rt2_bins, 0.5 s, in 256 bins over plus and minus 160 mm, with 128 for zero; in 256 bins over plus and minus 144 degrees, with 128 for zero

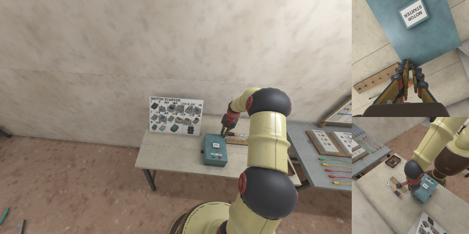R 623 -204 122, 0 0 -100, 59 81 0, 7. Base. Camera 58 184 972, 66 -4 -75, -6 -100 0

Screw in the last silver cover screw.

0 123 126 128 128 128 77 255 128 128 128
